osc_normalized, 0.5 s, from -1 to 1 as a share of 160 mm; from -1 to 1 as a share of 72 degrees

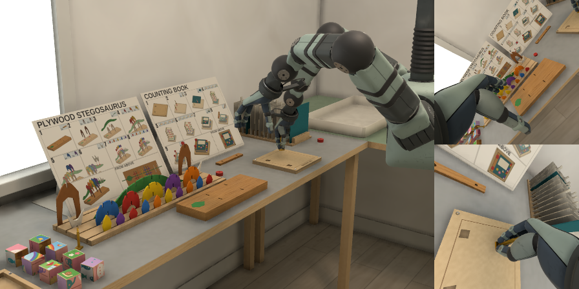R 494 -377 56, -11 20 -97, 52 -82 -23, 1, tips 13 31 104, 20 46 105, 5 44 104, -8 34 53. L 482 132 265, 1 0 -100, -91 41 -1, 81, tips 13 10 103, 18 -89 104, 3 -89 105, -11 -90 102. Base. Camera 154 1653 694, 27 -92 -30, -96 -28 0

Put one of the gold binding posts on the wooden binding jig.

[0.193, 0.331, -0.073, 0.030, 0.025, -0.073, 1.00, 0.000, 0.000, 0.000, 0.000, 0.000, 0.000, 0.000, 0.000, 0.000, 0.000, 0.000, 0.000, 0.000, 0.002, 0.000, 0.000, 0.000, 0.000, -1.00, 0.000, 0.000, 0.000, 0.000, 0.000, 0.000, 0.000, 0.000, 0.000, 0.000, 0.000, 0.000, 0.000, 0.000, 0.000]
